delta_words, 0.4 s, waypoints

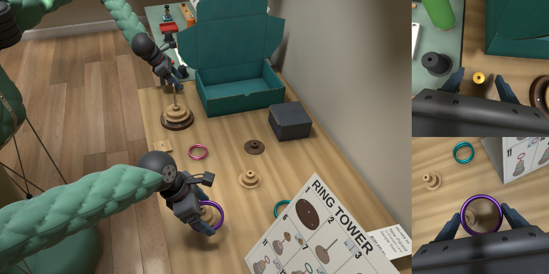R -16 724 501, 49 87 7, 15 0 -99, 91. L -128 781 1186, 58 81 4, 8 0 -100, 70. Base. Camera 816, -2 68 74, 100 2 0

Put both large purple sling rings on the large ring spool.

R left 31 up 35 away 139 tipaway 0 close 10 L right 0 tipaway 0 B500500500
